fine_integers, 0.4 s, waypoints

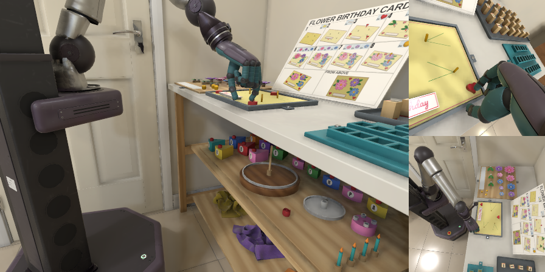R 218 -466 812, 1 -1 -100, 7 -100 1, 17, tips 15 25 125, 15 69 125, 7 44 74, -10 41 66, -21 39 60. Base. Camera -352 -697 901, 81 50 -31, 52 -85 0
21848,-46614,81234,31267,1044,76,1660,1488,2460,12468,1525,6869,12532,672,4370,7379,-955,4060,6587,-2132,3906,5961,0,0,0

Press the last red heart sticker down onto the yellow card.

21815,-46527,81958,31364,1058,29,1677,1477,2471,12468,1422,6993,12536,669,4378,7397,-957,4062,6589,-2075,3885,5890,-16,16,1
